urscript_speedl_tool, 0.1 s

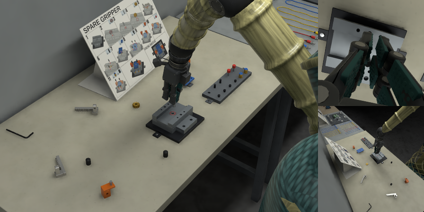R 45 1056 1363, -13 98 11, 61 -1 79, 8. Base. Camera 1164, 0 63 78, 100 0 0

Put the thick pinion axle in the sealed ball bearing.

speedl(in_tool([-0.006, -0.014, 0.048, 0.00, 0.00, 0.00]), a=5)
rq_move(254)
set_base([0.000, 0.000, 0.00])
